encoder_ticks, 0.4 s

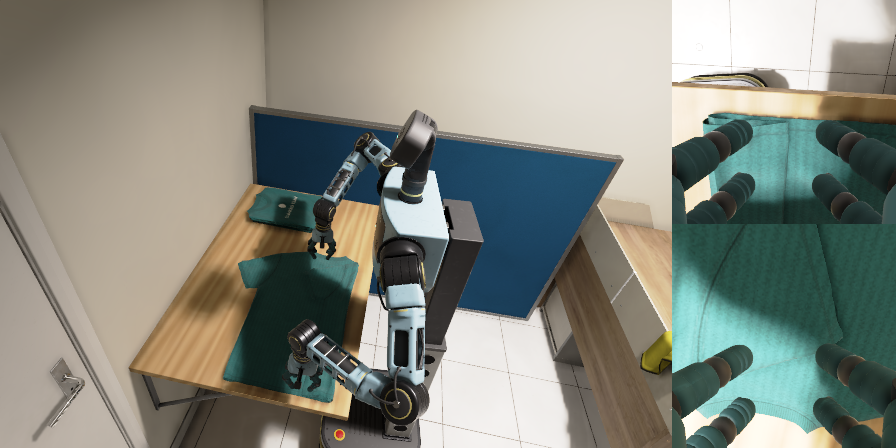R joints 65 75 -110 127 56 -61 58, 296 -277 140, 0 0 -100, 100 7 0, 35, tips 18 -26 131, 19 26 131, -19 26 131, -19 -26 131. L joints -17 52 -17 126 -141 86 34, 294 277 131, -1 0 -100, 100 -6 -1, 36, tips 19 26 131, 19 -26 131, -19 -26 131, -19 26 131. Torso joints 862. Base. Camera 233 927 1259, 1 -78 -62, -99 -8 8
2793,2903,801,3491,2683,1353,2704,35,18,-26,131,19,26,131,-19,26,131,-19,-26,131,1852,2640,1852,3479,448,3032,2437,36,19,26,131,19,-26,131,-19,-26,131,-19,26,131,862,0,0,2048

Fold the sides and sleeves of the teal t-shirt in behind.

2884,2783,845,3329,2847,1310,2551,35,18,-26,131,19,26,131,-19,26,131,-19,-26,131,2113,2519,1744,3353,451,3153,2387,36,19,25,131,19,-26,131,-19,-26,131,-19,26,131,862,0,0,2048
